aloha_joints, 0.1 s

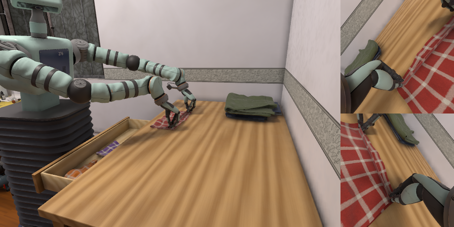R joints 72 7 -45 49 53 -80 62, 635 26 800, -13 -2 -99, 98 16 -14, 0, tips 10 35 105, 18 39 104, 3 42 105. L joints 72 42 -63 49 93 -57 18, 684 251 801, -12 3 -99, -94 31 13, 0, tips 9 -39 104, 18 -39 105, 2 -43 108. Torso joints 215. Base. Camera 843 -876 1160, -22 93 -31, 98 21 -4
[1.260, 0.729, -1.106, 0.852, 1.616, -0.994, 0.312, 0.00, 0.009, -0.039, 0.104, 0.018, -0.039, 0.105, 0.002, -0.043, 0.108, 1.255, 0.122, -0.779, 0.851, 0.924, -1.396, 1.078, 0.00, 0.010, 0.035, 0.105, 0.018, 0.039, 0.104, 0.003, 0.042, 0.105, 0.215, 0.000, 0.000, 0.000]

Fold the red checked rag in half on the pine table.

[1.256, 0.729, -1.111, 0.866, 1.603, -0.988, 0.327, 0.01, 0.017, -0.069, 0.087, 0.015, -0.019, 0.093, 0.005, -0.028, 0.099, 1.240, 0.137, -0.780, 0.879, 0.922, -1.411, 1.086, 0.00, 0.017, 0.068, 0.086, 0.015, 0.019, 0.093, 0.004, 0.030, 0.098, 0.215, 0.000, 0.000, 0.000]
